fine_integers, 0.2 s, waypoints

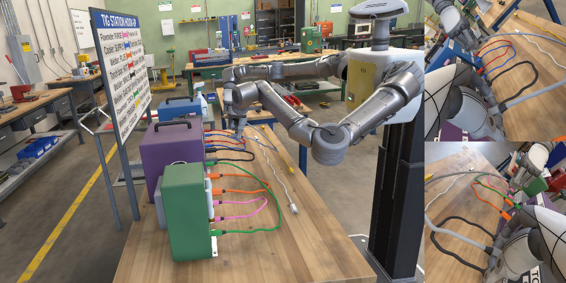R 655 -220 208, 17 0 -99, 9 100 2, 4, tips 17 36 122, 19 64 122, 7 48 68, -11 47 60. L 655 54 210, 17 0 -98, -4 100 -1, 4, tips 17 -37 122, 20 -65 122, 7 -49 68, -11 -47 60. Base. Camera 778 1216 650, -1 -93 -36, -99 5 -9
65459,-21969,20776,1400,29663,178,354,1732,3641,12246,1894,6406,12221,694,4825,6787,-1074,4710,6021,65532,5385,21041,-672,29674,-39,376,1750,-3712,12172,2011,-6511,12242,669,-4904,6753,-1076,-4704,6021,0,0,0

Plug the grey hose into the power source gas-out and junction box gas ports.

66174,-21915,20153,1399,29682,177,0,1932,5633,11432,2252,4721,11432,695,4797,6789,-1072,4716,6018,66316,5370,20435,-669,29681,-42,0,1931,-5527,11428,2166,-5087,11620,670,-4820,6817,-1075,-4710,6019,27,1,0
